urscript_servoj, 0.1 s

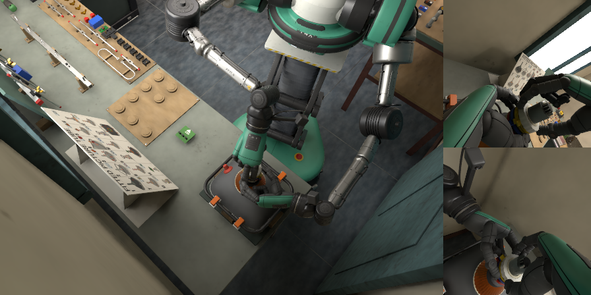R joints 102 24 -95 95 61 -73 71, 554 11 265, 0 0 -100, 99 10 0, 42, tips 15 19 124, 24 76 126, 6 76 125, -10 41 58, -22 41 53. L joints 57 19 -39 51 120 -76 8, 559 17 236, -61 -79 -9, -79 59 18, 45, tips 15 -18 124, 24 -77 126, 7 -78 125, -10 -43 56, -22 -42 50. Torso joints 268. Base. Camera 932 95 1152, -40 -19 -90, -42 91 0
servoj([1.7885, 0.4233, -1.6544, 1.6610, 1.0730, -1.2713, 1.2343]) # right
rq_move(143) # right
set_thumb([0.015, 0.019, 0.124]) # right
set_index([0.024, 0.076, 0.126]) # right
set_middle([0.006, 0.076, 0.125]) # right
set_ring([-0.010, 0.041, 0.058]) # right
set_little([-0.022, 0.041, 0.053]) # right
servoj([0.9940, 0.3374, -0.6892, 0.8864, 2.1025, -1.3290, 0.1331]) # left
rq_move(137) # left
set_thumb([0.015, -0.018, 0.124]) # left
set_index([0.024, -0.077, 0.126]) # left
set_middle([0.007, -0.078, 0.125]) # left
set_ring([-0.010, -0.043, 0.056]) # left
set_little([-0.022, -0.042, 0.050]) # left
set_torso([0.268])
set_base([0.000, 0.000, 0.0000])

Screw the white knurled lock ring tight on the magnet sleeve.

servoj([1.7991, 0.2654, -1.6683, 1.5405, 1.0551, -1.5633, 1.6639]) # right
rq_move(182) # right
set_thumb([0.016, 0.037, 0.120]) # right
set_index([0.022, 0.065, 0.124]) # right
set_middle([0.006, 0.066, 0.122]) # right
set_ring([-0.010, 0.041, 0.057]) # right
set_little([-0.022, 0.042, 0.051]) # right
servoj([0.9941, 0.3390, -0.6902, 0.8879, 2.1008, -1.3288, 0.1366]) # left
rq_move(176) # left
set_thumb([0.018, -0.036, 0.120]) # left
set_index([0.023, -0.069, 0.124]) # left
set_middle([0.006, -0.066, 0.122]) # left
set_little([-0.021, -0.041, 0.051]) # left
set_base([0.000, 0.000, 0.0003])
